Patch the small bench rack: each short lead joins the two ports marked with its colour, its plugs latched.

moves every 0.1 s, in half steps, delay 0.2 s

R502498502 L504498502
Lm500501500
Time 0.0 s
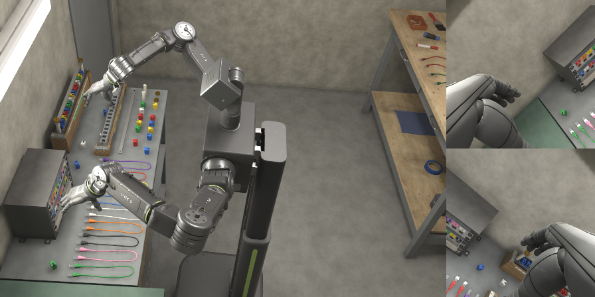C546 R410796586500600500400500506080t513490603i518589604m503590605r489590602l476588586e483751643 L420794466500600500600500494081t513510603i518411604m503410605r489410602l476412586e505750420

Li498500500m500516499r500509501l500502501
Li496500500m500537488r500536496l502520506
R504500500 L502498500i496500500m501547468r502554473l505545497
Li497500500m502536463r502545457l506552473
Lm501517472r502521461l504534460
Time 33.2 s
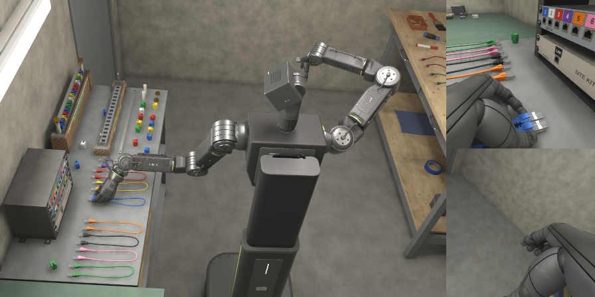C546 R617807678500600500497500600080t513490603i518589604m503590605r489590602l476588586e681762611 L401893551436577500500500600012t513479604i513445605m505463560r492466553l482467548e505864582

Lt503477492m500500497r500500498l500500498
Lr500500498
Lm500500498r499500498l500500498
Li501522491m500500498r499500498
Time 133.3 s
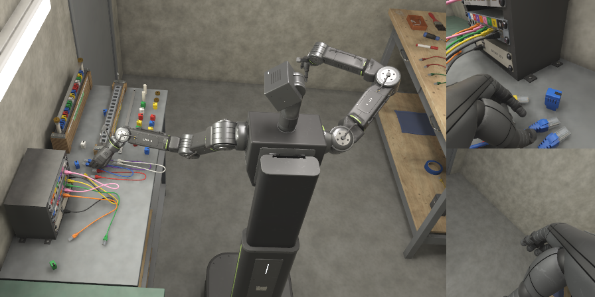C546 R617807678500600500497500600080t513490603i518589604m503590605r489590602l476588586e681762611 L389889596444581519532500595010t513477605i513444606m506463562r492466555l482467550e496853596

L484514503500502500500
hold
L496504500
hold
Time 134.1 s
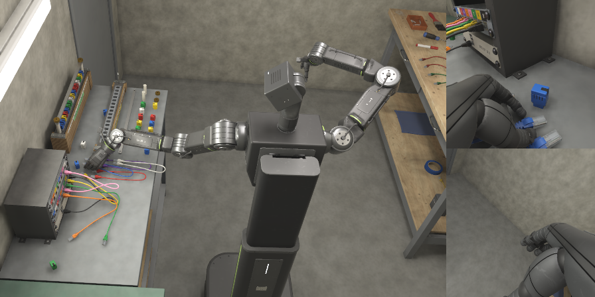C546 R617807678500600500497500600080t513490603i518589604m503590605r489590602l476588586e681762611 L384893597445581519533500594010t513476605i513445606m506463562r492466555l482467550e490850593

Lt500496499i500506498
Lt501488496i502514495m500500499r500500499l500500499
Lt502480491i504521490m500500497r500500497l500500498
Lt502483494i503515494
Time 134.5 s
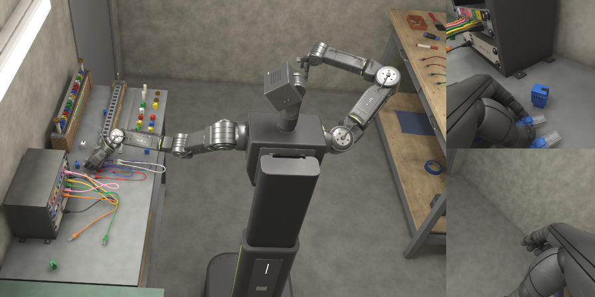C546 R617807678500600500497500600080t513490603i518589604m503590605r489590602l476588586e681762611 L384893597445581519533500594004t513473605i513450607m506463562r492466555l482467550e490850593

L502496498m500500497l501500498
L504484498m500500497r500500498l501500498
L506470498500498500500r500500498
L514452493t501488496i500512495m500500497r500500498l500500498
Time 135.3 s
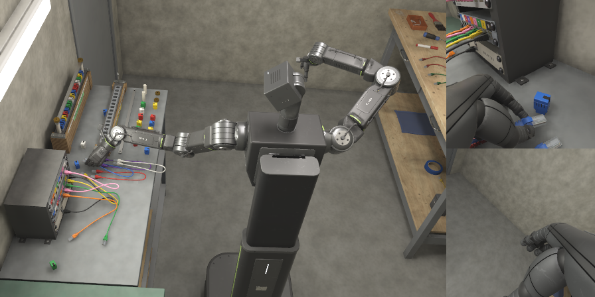C546 R617807678500600500497500600080t513490603i518589604m503590605r489590602l476588586e681762611 L386887597445581519532500595003t513472604i513451606m506463556r492466550l483467545e492851596

L557374477500488498500t502484495i503515494m500500498e537466562
L559368473498488498500t502482494i503517493m500499498l500499499e536446576
L558368467498488496500t502480492i503519491r500499499e533424590
L554378453498486496500t503479491i504522490e522422579
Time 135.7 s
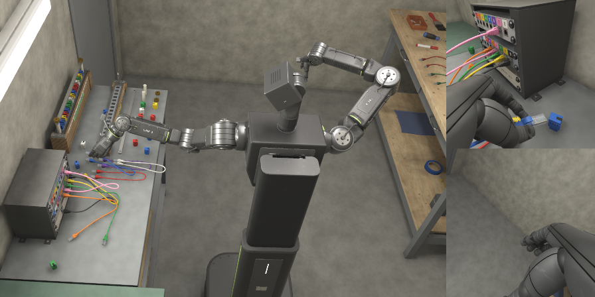C546 R617807678500600500497500600080t513490603i518589604m503590605r489590602l476588586e681762611 L393870594445582516527499596002t513472604i513451605m506463554r491466548l482466543e498849602

L549392435498486496500r500499499e511422565
L537412410500486498500r500499500e496432544
L528428386500486498500e479448523
L519446369500486498500e464468502
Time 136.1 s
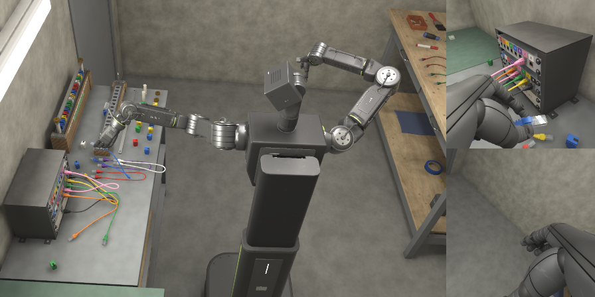C546 R617808678500600500497500600080t513490603i518589604m503590605r489590602l476588586e681762611 L401850588445583512521500598002t512471604i514451605m506462552r492465547l482465543e502837615

L515458359498486500500e451482487
L508470355498486500500e443490475
L504478356498486500500t503485495i503515494r500499499
L497494360500486500500t503491497i502510496
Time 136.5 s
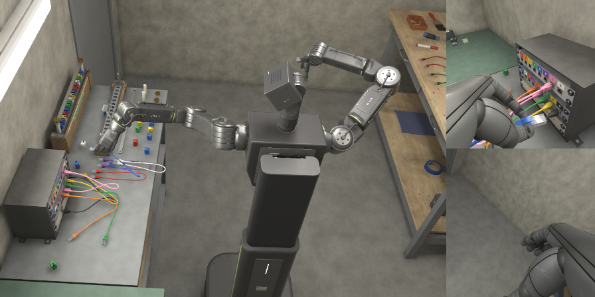C546 R617807678500600500497500600080t513490603i518589604m503590605r489590602l476588586e681762611 L405840569445583508514499599002t512471604i513451605m506462552r492464547l482465543e497830617

L489512366500488500500t503490497i502511496
L475536375500488500500t502490497
L464556384498490500500t501487496i502513495
L454576392498490500500t501484495i502515494
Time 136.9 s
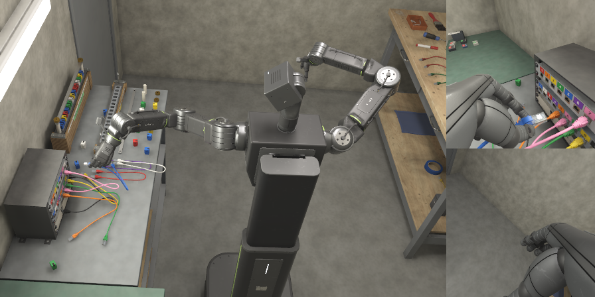C546 R617807678500600500497500600080t513490603i518589604m503590605r489590602l476588586e681762611 L404839547444583504507499600003t514472604i514451605m506462552r492463547l482465543e487829611

L449588401500490500500t501482494i503517493
L447594407500490500500t501481492i503520491
L447594413500492502500t502479491i503522490
L450588421500492502500e466526420
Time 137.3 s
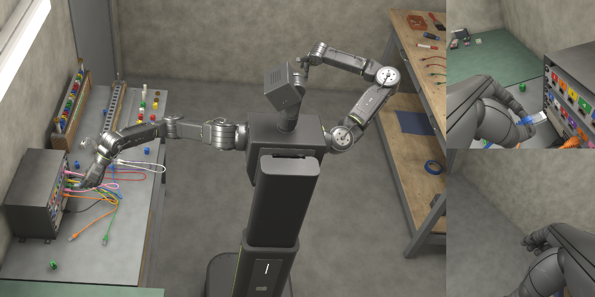C546 R617807678500600500497500600080t513490603i518589604m503590605r489590602l476588586e681762611 L397849529445583501501500600003t514472604i514451605m506462552r492463547l482465543e477831601

L456578430500494502500e472526421
L465562444e478520433
L476546457500496500500e483512449
L485528473
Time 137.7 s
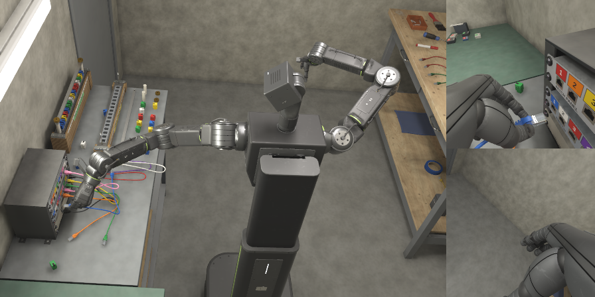C546 R617807678500600500497500600080t513490603i518589604m503590605r489590602l476588586e681762611 L389864516444583498497500600002t513471604i513451605m506462552r492463547l482465543e471835588

hold
Lt502483493i503519492
Lt501489496i502512495
Lt501492497i500511496
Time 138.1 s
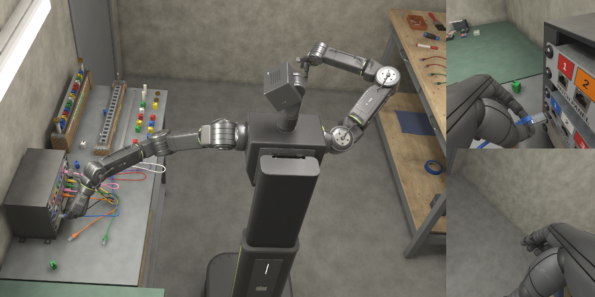C546 R617807678500600500497500600080t513490603i518589604m503590605r489590602l476588586e681762611 L385870511445583497495500600002t513471604i513451605m506462552r492463547l482465543e469836582

Lt503492498
Li500510496
Lt502490497i501510497
hold
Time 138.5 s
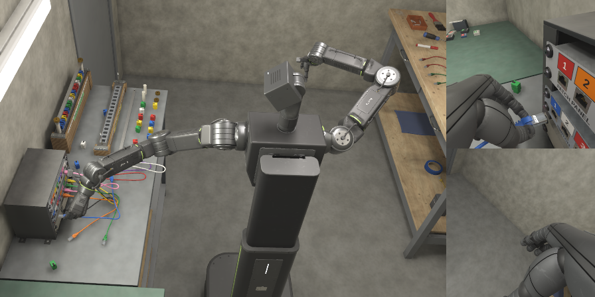C546 R617807678500600500497500600080t513490603i518589604m503590605r489590602l476588586e681762611 L385870511445583497495500600003t513472604i513451605m506462552r492463547l482465543e468836581

hold
hold
hold
L500498498494508500500t499491498i502510497
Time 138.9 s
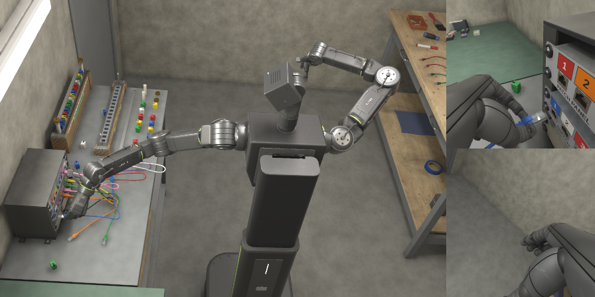C546 R617807678500600500497500600080t513490603i518589604m503590605r489590602l476588586e681762611 L385870511445583497495500600003t515472604i513451606m506462552r492463547l482465543e468836581

L498498498488518499500t499492498i502508497
L498498498482526499500t498493498i501508497m500500501r500500501
L496498498482526499500t499493498i501507498r500501501l500500501
L494498498486520501500m500501502
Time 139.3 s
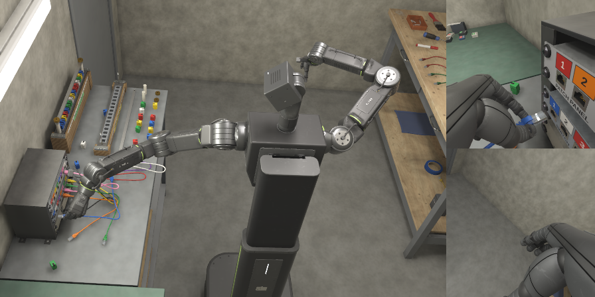C546 R617807678500600500497500600080t513490603i518589604m503590605r489590602l476588586e681762611 L385870511445583497498503600004t514472605i514451606m506462552r492463547l482465543e469837581

L494498496t500494498i501506498r500501501
L496500498r500500501l500500501
Lm500500501r500500501
Lr500500501
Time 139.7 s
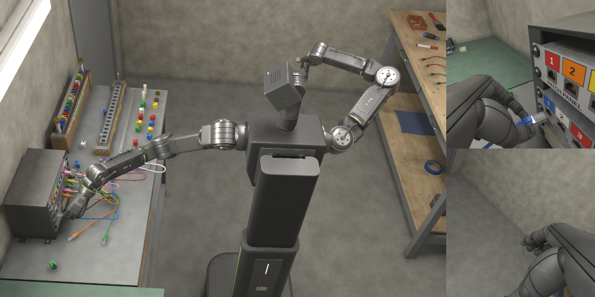C546 R617807678500600500497500600080t513490603i518589604m503590605r489590602l476588586e681762611 L384870511444583497510511599003t513473605i514451606m506463554r492464548l482465543e471840580

L502498498
Lm500500501l501501501
hold
Lr500500501
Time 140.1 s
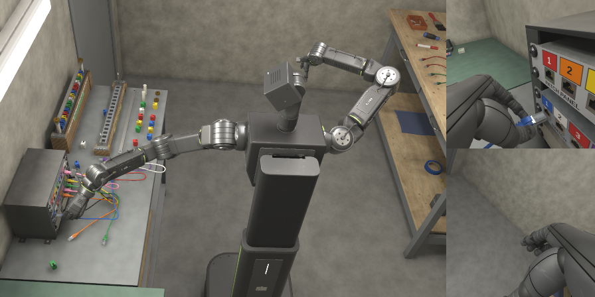C546 R617807678500600500497500600080t513490603i518589604m503590605r489590602l476588586e681762611 L383870511444583497511511599004t513473604i513451605m506463555r492465549l482465544e471840580

L500498496506496500500
L498498496512492499500
L496498496512492501500
L496498496508494502500
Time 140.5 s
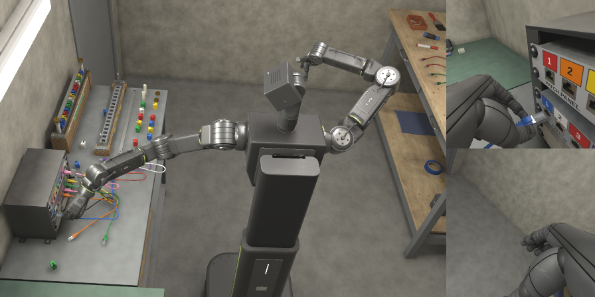C546 R617807678500600500497500600080t513490603i518589604m503590605r489590602l476588586e681762611 L383870510444583497511511599004t513473604i513451605m506463556r492465550l482466545e471840580

L494498498
L494498498
L492498498
L490496499502500500500
